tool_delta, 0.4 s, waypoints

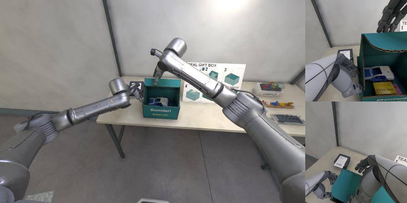R 15 428 593, -36 92 -15, 7 19 98, 85, tips 10 0 134, 25 101 136, 7 101 136, -12 102 132. L -70 570 576, 50 87 -1, 17 -12 -98, 29, tips 15 -29 134, 25 -74 135, 7 -74 135, -12 -75 131. Base. Head 5 46. Camera 1538, 0 72 69, 100 0 0

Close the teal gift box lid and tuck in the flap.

R485482541495499498501t500500499i500500500m500500500r500500500 L496499507500499500502t500502500i500500500m500500500 B500500500
